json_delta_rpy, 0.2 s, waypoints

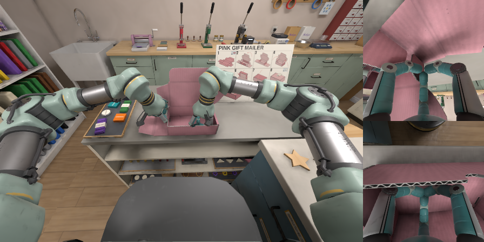R 502 -81 858, 1 10 -99, 47 88 9, 0, tips 0 -7 128, 7 4 129, -6 5 129. L 532 86 902, 39 -25 -89, 8 97 -24, 6, tips 0 11 132, 10 -6 133, -10 -5 132. Base. Head 0 45. Camera 105 1 1292, 71 0 -71, 0 -100 0

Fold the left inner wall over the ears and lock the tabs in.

{"right": {"position": {"x": -0.4, "y": -1.5, "z": -10.5}, "rotation": {"roll": 0.0, "pitch": 0.6, "yaw": 0.0}, "thumb": {"thumb_x": 0.0, "thumb_y": 0.6, "thumb_z": 1.4}, "index": {"index_x": -3.0, "index_y": -2.0, "index_z": -1.0}, "middle": {"middle_x": 2.0, "middle_y": -3.0, "middle_z": -0.1}}, "left": {"position": {"x": 7.0, "y": -43.7, "z": 0.2}, "rotation": {"roll": -0.1, "pitch": -5.2, "yaw": 0.0}, "thumb": {"thumb_x": 0.0, "thumb_y": -0.4, "thumb_z": 0.1}, "index": {"index_x": 0.1, "index_y": -0.3, "index_z": -0.2}, "middle": {"middle_x": -0.1, "middle_y": 0.1, "middle_z": 0.2}}, "base": {"forward": 0.1, "left": 0.0, "turn_left": 0.0}}
